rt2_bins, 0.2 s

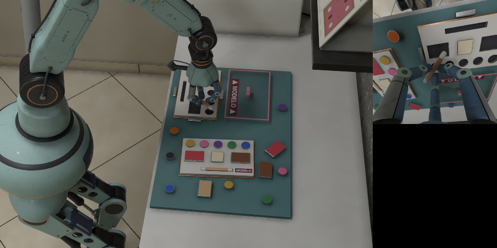R 411 57 77, 1 0 -100, 74 67 0, 14, tips 0 -16 147, 12 8 146, -12 8 146. Base. Camera 344 -1212 1408, 1 66 -75, 100 -4 -3

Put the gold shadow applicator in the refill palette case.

0 121 140 128 128 128 99 237 128 128 128 128 128 128 128 128 128 128 128 128
